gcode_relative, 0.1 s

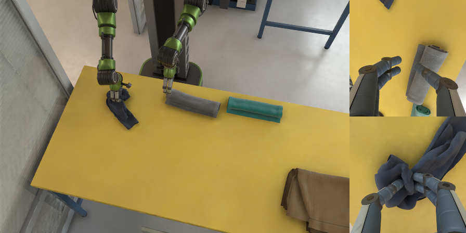R 500 -110 833, 13 0 -99, 99 0 13, 19, tips 0 -17 146, 12 18 147, -12 20 147. L 466 161 942, 37 0 -93, -93 0 -37, 26, tips 0 22 146, 12 -20 147, -12 -21 147. Base. Camera 1323 444 2328, -45 -14 -88, -24 97 -3

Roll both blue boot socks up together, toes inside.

T1 G91 G1 X0.2 Y-0.4 Z0.8 A-0.1 B-1.1 C0.0 S8.8
T1 M100 (thumb) 0.0 2.1 0.0
T1 M100 (index) 0.0 -1.5 0.0
T1 M100 (middle) 0.0 -3.9 -0.2
T2 G91 G1 X0.0 Y0.0 Z0.0 A0.0 B0.0 C0.0 S25.5
